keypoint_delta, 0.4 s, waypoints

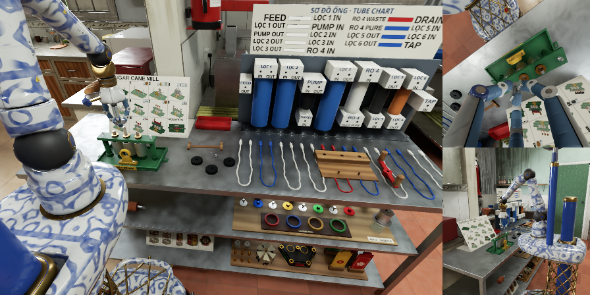R -393 443 765, 0 100 0, -37 0 93, 12, tips 0 -15 147, 11 7 147, -11 7 146. Base. Camera 649, 0 59 80, 100 0 0

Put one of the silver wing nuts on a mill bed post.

R403525537491501512499500490t500513494i483489489m515491491 B500500500
